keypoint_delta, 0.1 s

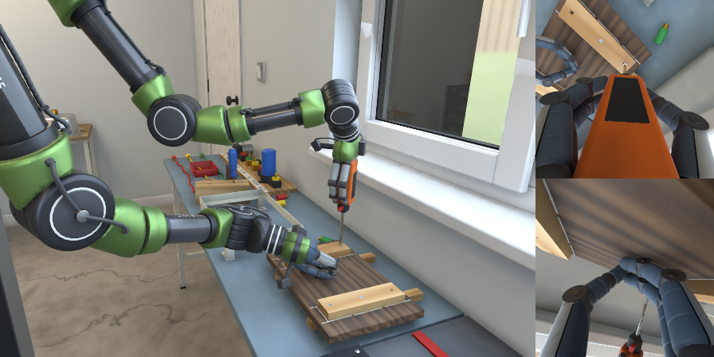R 134 453 733, 68 65 33, -67 38 63, 0, tips 0 -5 144, 12 3 144, -12 5 146. L 182 319 855, 0 100 0, 50 0 86, 35, tips 0 26 144, 12 -26 146, -12 -26 146. Base. Camera 511, 0 31 95, 100 0 0

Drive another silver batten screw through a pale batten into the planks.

R500502500500501499500501499t500501499i500504502m500499500 L497511501493499485508499512t500465484i500529490m500527490 B500500500
